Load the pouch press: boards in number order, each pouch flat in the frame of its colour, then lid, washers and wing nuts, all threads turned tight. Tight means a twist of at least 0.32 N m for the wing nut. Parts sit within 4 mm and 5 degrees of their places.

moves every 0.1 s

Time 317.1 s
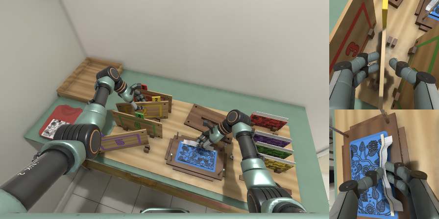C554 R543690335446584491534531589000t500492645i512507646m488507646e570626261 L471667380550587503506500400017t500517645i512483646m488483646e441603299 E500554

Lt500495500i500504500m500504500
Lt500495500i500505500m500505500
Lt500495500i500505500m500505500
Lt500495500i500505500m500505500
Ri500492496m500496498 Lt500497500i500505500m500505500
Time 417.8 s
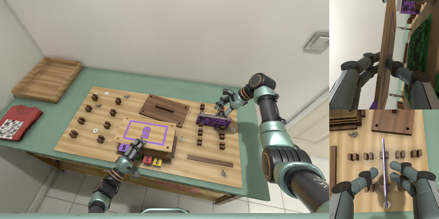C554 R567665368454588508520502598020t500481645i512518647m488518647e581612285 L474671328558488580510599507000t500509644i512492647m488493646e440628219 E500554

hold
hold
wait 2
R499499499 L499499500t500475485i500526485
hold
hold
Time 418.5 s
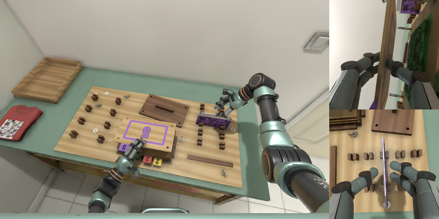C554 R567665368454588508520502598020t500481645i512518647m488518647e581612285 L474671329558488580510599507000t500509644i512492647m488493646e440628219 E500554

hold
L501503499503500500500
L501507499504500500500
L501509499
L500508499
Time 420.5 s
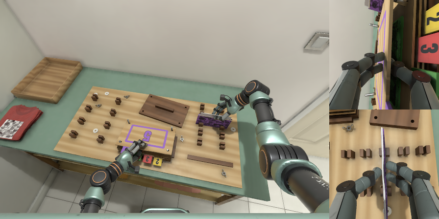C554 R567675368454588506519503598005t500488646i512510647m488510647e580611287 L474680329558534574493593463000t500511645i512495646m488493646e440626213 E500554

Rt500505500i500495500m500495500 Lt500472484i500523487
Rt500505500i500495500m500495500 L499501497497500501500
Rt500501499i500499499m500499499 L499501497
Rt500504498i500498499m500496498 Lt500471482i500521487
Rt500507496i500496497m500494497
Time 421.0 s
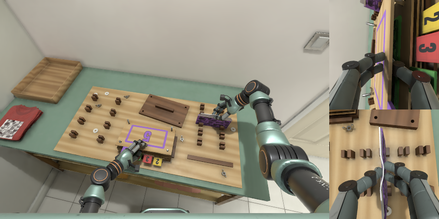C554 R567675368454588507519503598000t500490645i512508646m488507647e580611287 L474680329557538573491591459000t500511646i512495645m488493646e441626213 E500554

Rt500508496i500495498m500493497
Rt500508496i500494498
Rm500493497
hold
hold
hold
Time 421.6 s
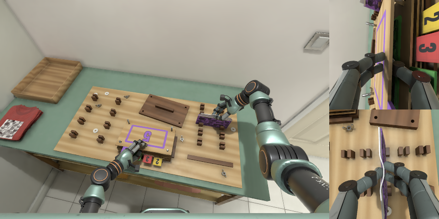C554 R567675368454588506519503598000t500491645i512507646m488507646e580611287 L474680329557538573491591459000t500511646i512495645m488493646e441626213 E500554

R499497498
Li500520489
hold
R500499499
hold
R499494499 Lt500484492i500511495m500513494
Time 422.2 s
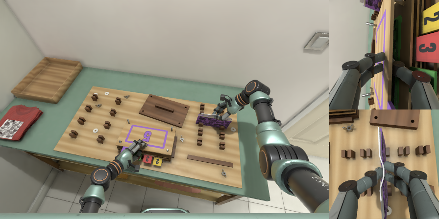C554 R567675368454588507519503598000t500491645i512507646m488507646e580611286 L474680329557538573491591459000t500511646i512495645m488493646e441626213 E500554

R499485499 Lt500500501i500501500m500501500
R499475497 L499500497t500501500i500499500m500499500
R498467494 L500499498t500502500i500497500m500497500
R494468487501501499500 Lt500503499i500496500m500497500
R490478477502501497500 L500498498t500504499i500493500m500494500
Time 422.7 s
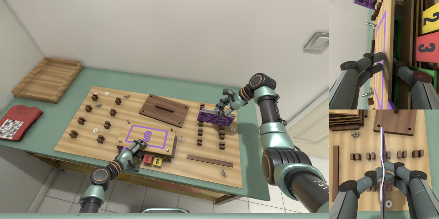C554 R566663366454589508519502598000t500491645i512507646m488507646e582614282 L474680329557539573491591459006t500514646i512492646m488490646e441626213 E500554

R488488472503501496500 L499498496t500504499
R490493475503501497500 L498499491t500503499i500495500
R493495484 L497500489
L497501488t500501499
R499499499 L498501490
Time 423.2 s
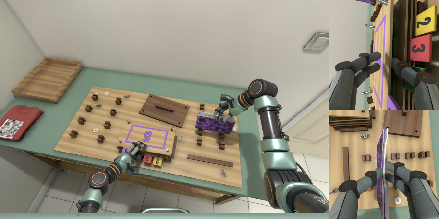C554 R562659357458590512521497598000t500491645i512507646m488507646e582620272 L474680326557538573491591459016t500519645i512486646m488485646e440625211 E500554

L498503489
L498502488t500499500i500499501
L498501487
L497499484
L496497481
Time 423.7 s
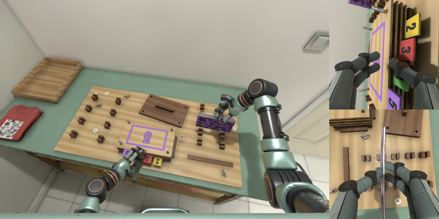C554 R562659357458590511521497598000t500491645i512507646m488507646e582620272 L473681319557539573491591459015t500517645i512485647m488485646e439623205 E500554

L495494477t500499501
L494491472
L495486475
L497481487
L499483497
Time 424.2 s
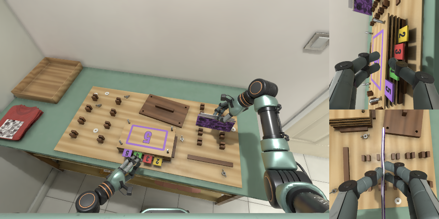C554 R562659357458590511521497598000t500491645i512507646m488507646e582620272 L470675308557538573491591459015t500516646i512484647m488485646e436617195 E500554

L500491500
hold
L500499499
hold
B501503501
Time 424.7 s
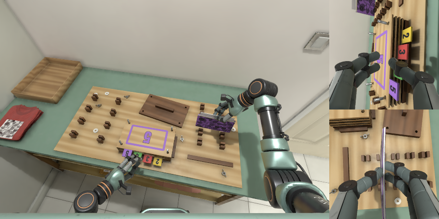C554 R562659357458590511521498598000t500491645i512507646m488507646e582620272 L470673308557538573492591459014t500516646i512484647m488485646e436616194 E500554

B504511503
B508524505
B512537508
B516547511
B518555513
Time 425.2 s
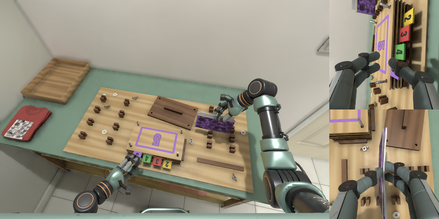C554 R561659357458590511521497598000t500491645i512507646m488507646e580620273 L469673308557538573491591459014t500516646i512484647m488485646e433617194 E500554

R497499500500500499500 B520560515
B520561515
B520560515
L502499498500500500500 B518557513
B516550512
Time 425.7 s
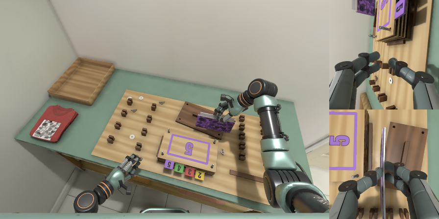C554 R562659356459590511521497598000t500491645i512507646m488507646e582620271 L471673308557538573492591459014t500516646i512484647m488485646e436616193 E500554

B513541510
B510530508
B506518504
hold
hold
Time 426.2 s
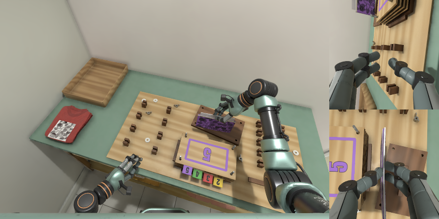C554 R563659356459591511521497598000t500491645i512507646m488507646e584620271 L471673308557538572492591459014t500516646i512484647m488485646e438616193 E500554

hold
hold
hold
hold
hold
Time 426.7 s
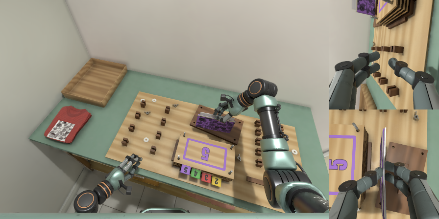C554 R562659357459590511521497598000t500491645i512507646m488507646e582620272 L470673308557538573492591459014t500516646i512484647m488485646e436617194 E500554

hold
hold
R498493489502501500500
R493486479503501500500
R487480466505502500500
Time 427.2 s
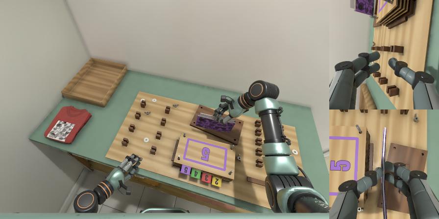C554 R561657353459590514522495598000t500491645i512507646m488507646e583621267 L470673308557538572492591459014t500516646i512484647m488485646e435616194 E500554

R484479456506503499500
R483482450507503500500
R482485448507503500500
R482489449507503500500
R482493449507503500500
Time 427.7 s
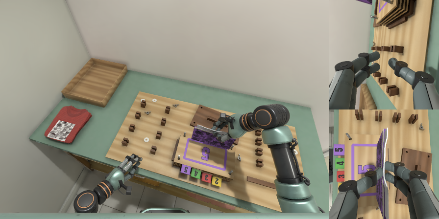C554 R552649329461588527527483595000t500491645i512507646m488507646e588625240 L470673308557538573492591459014t500516646i512484647m488485646e435617194 E500554

R482497450507502500500t500507497m500492496
R482502452505502500500
R488513467500501502500
R495523487493501503500
R502527507488500504500
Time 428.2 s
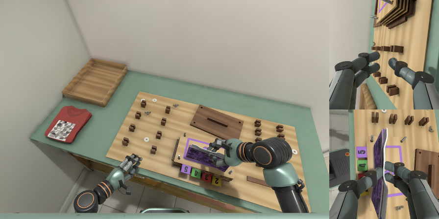C554 R546653310461586531531480593000t500491645i512507646m488506646e585623218 L471673309557538573492591459014t500516646i512484647m488485646e436617195 E500554

R506525521485500505500
R509520528485500505500
R509517530486500504500
R508517528488500504500
R507519526489500504500
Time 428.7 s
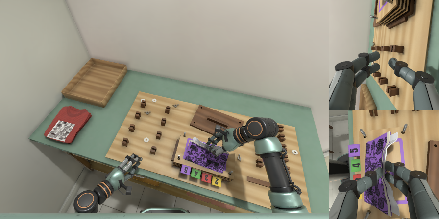C554 R549664322453588509531507595000t500491645i512507646m488506646e583627239 L470673308557538573492591459014t500516646i512484647m488485646e435617194 E500554

R507522523488500503500
R507524521488500503500
R505523517488500504500
R503519512490500503500
R502511506494500501500
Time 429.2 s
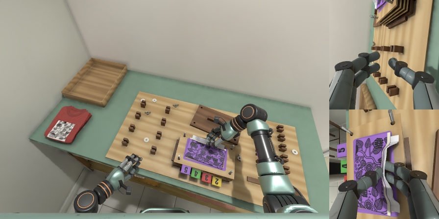C554 R552676332447584490530529591000t500491645i512507646m488506646e579625258 L470673308557538573492591459014t500516646i512484647m488485646e436617194 E500554

R501503501498500500500
hold
hold
hold
hold
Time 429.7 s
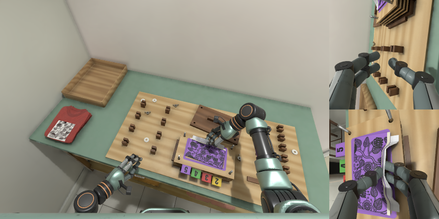C554 R552677333447584489530531590000t500491645i512507646m488506646e579625260 L470673308557538573492591459014t500516646i512484647m488485646e436617194 E500554

hold
R500500500i500494497m500493498
hold
hold
hold
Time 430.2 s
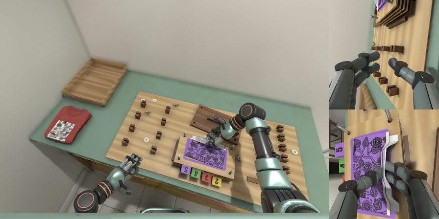C554 R552677333447584489530531590000t500491645i512507646m488506647e579625260 L470673308557538573492591459014t500516646i512484647m488485646e436617194 E500554

R499499499500498500500
R498499498500496500500
R497499498500496500500
R498500499500496500500
hold
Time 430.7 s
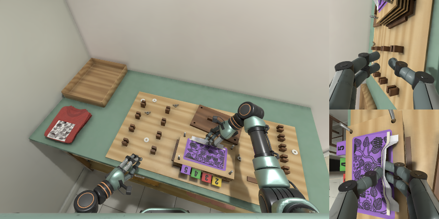C554 R552677333448584486525531592000t500491645i512507646m488506647e578625262 L470673308557538573492591459014t500516646i512484647m488485646e436617194 E500554

R500499499
hold
hold
R500499499501498500500
R500499499501497500500
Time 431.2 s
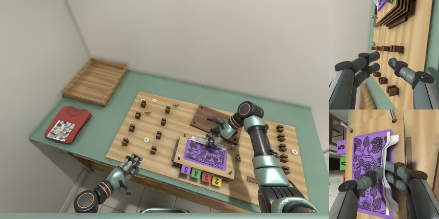C554 R552677333448584485523531592000t500491645i512507646m488506647e577625262 L470673308557538573492591459014t500516646i512484647m488485646e436617194 E500554

R500499499500498500500
hold
hold
Rt500503499i500497499m500497498
Rt500501500i500499500m500499500
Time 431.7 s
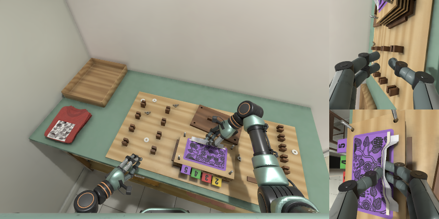C554 R552677333448584484521531593000t500490645i512507646m488506647e577625263 L470673308557538573492591459014t500516646i512484647m488485646e436617194 E500554

Rt500499500i500502500m500502500
Rt500497500i500503500m500503500
Rt500496500i500504500m500504500
Rt500494500i500506500m500507500
Rt500495500
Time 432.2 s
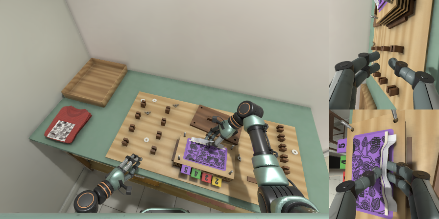C554 R552677333448584484521531593008t500486645i512512647m488511647e577625263 L470673308557538573492591459014t500516646i512484647m488485646e436617194 E500554

Rt500497500
Rt500499500
Rt500501500
hold
hold
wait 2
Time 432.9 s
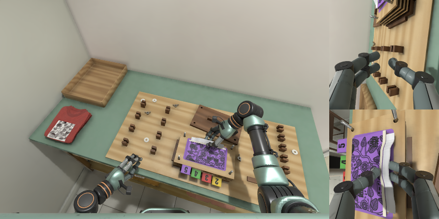C554 R552677333448584484521531593013t500484645i512515647m488515647e577625263 L470673308557538573492591459014t500516646i512484647m488485646e436617194 E500554

R501497503
R503494510
R504485512504500499500
R503472509509500497500
R507474510510501494500t500491500i500508500m500508500
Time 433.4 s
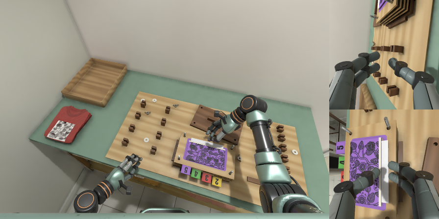C554 R553670337451586491522523595014t500484645i512515647m488515647e579624264 L470673308557538573492591459014t500516646i512484647m488485646e436617194 E500554

R514490520508504493500i500509500m500509500
R520506531506506492500
R523513537505507491500
R523515538504507491500
R524516539504508491500
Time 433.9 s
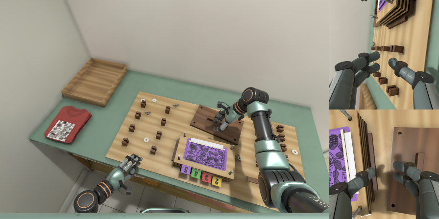C554 R565674355464593504535510593031t500475645i512524647m488524647e579620272 L470673308557538573492591459014t500516646i512484647m488485646e436617194 E500554

R523515536504507491500
R522514533504507491500
R518512528503506493500
R514509522503505494500
R508505513
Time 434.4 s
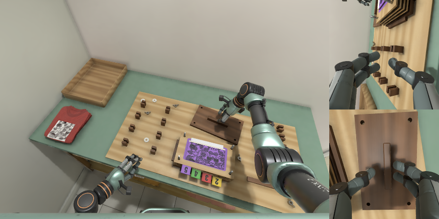C554 R575681371476596512545500589031t500475645i512524647m488524647e577613285 L470673308557538573492591459014t500516646i512484647m488485646e436616194 E500554

R503501505
hold
hold
hold
hold
